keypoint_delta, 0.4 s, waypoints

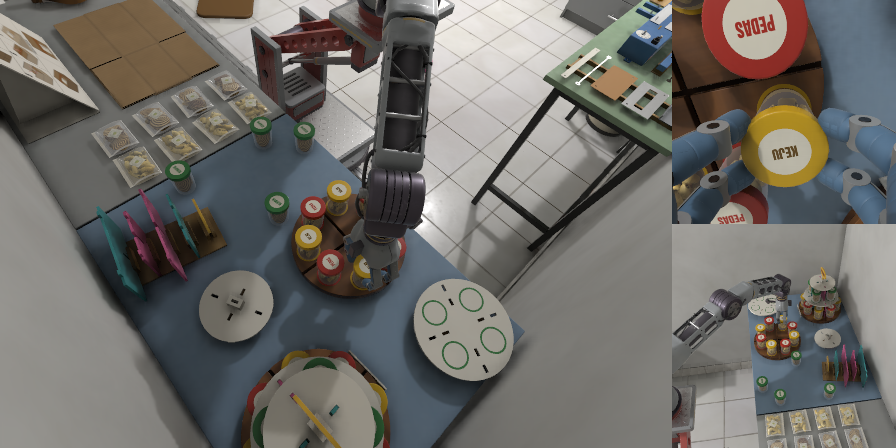R 107 664 282, 0 100 0, 48 0 -88, 41, tips 19 -28 146, 18 29 146, -18 29 146, -18 -28 146. Base. Camera 1543, 6 87 49, 100 -7 0

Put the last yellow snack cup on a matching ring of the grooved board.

R500506500498500503502500495t500499500i500501500m500501500r500499500
